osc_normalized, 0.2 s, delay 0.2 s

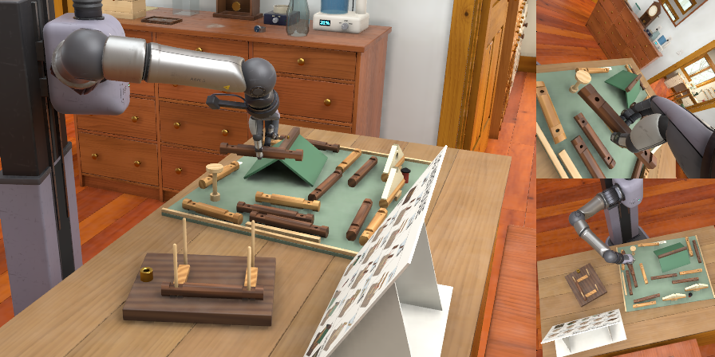R 455 -271 164, 0 0 -100, 19 98 0, 16, tips 12 26 105, 20 54 106, 5 54 105, -8 36 47. Base. Camera 499 -1576 643, -2 92 -38, 100 3 2

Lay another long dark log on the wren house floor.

[0.000, 0.000, 0.000, 0.000, 0.000, 0.000, 0.98, 0.000, 0.000, 0.000, 0.000, 0.000, 0.000, 0.000, 0.000, 0.000, 0.000, 0.000, 0.000, -0.098, -0.330, -0.060]
